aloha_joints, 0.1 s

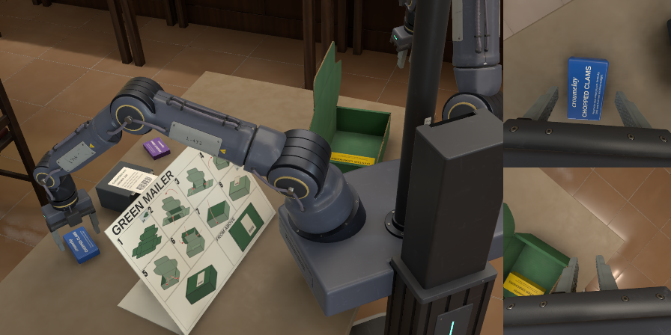R joints -26 27 -43 107 2 33 -15, 486 -295 223, 26 -2 -97, 0 -100 2, 26. L joints 50 55 -16 56 4 53 -45, 367 683 38, 0 0 -100, 26 -97 0, 84. Torso joints 570. Base. Camera -784 532 1093, 74 -20 -64, -33 -94 -8
[0.875, 0.960, -0.287, 0.975, 0.068, 0.924, -0.777, 0.76, -0.454, 0.472, -0.758, 1.860, 0.030, 0.582, -0.260, 0.23, 0.570, 0.000, 0.000, 0.000]

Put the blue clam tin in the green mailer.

[0.883, 0.997, -0.285, 0.960, 0.069, 0.902, -0.776, 0.46, -0.454, 0.472, -0.758, 1.860, 0.030, 0.582, -0.260, 0.23, 0.570, 0.000, 0.000, 0.000]
